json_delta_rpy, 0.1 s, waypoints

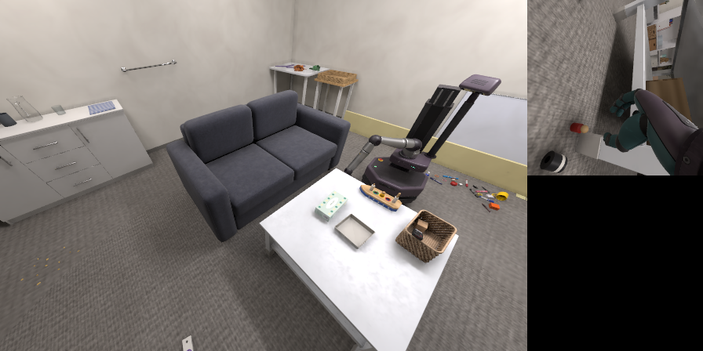R 584 -288 154, 50 -27 -82, 49 87 1, 41, tips 15 19 125, 24 75 126, 6 75 125, -10 40 66, -21 39 60. Base. Camera 1915 5 1475, -51 -53 -67, -70 71 -3

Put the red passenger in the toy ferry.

{"arm": {"position": {"x": 11.9, "y": -10.9, "z": -46.8}, "rotation": {"roll": -0.2, "pitch": -0.1, "yaw": -0.1}, "thumb": {"thumb_x": 0.1, "thumb_y": 0.0, "thumb_z": 0.0}, "index": {"index_x": 0.0, "index_y": 0.1, "index_z": 0.0}, "middle": {"middle_x": 0.0, "middle_y": 0.6, "middle_z": 0.0}, "ring": {"ring_x": 0.0, "ring_y": 0.1, "ring_z": 0.0}, "little": {"little_x": -0.4, "little_y": -0.1, "little_z": -0.6}}, "base": {"forward": 0.1, "left": 0.1, "turn_left": 0.0}}
